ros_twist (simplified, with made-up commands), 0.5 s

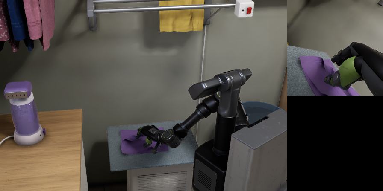R 548 -14 95, 50 4 -86, 86 7 50, 37, tips 16 23 113, 25 74 114, 7 78 114, -12 46 63, -26 44 57. Camera -578 814 1149, 70 -52 -50, -60 -80 -1

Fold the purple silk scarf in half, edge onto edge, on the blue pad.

twist: {linear: {x: 0.024, y: -0.016, z: -0.003}, angular: {x: -0.09, y: 0.11, z: 0.26}}
gripper: {position: 0.030}
thumb: {thumb_x: 0.000, thumb_y: 0.009, thumb_z: 0.000}
index: {index_x: 0.001, index_y: -0.010, index_z: 0.001}
middle: {middle_x: 0.000, middle_y: -0.008, middle_z: 0.000}
ring: {ring_x: 0.000, ring_y: 0.000, ring_z: 0.000}
little: {little_x: 0.000, little_y: 0.000, little_z: 0.000}
